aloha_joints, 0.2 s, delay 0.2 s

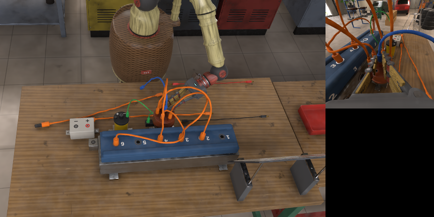R joints -27 19 46 80 -71 75 -35, 623 20 993, 31 -86 -39, -94 -33 -2, 15. Torso joints 220. Base. Camera 1589 -351 2262, -59 21 -78, 20 97 11
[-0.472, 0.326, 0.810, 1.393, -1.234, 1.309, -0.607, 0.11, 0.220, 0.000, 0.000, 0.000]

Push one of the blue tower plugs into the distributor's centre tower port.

[-0.470, 0.341, 0.814, 1.386, -1.234, 1.298, -0.601, 0.00, 0.220, 0.000, 0.000, 0.000]
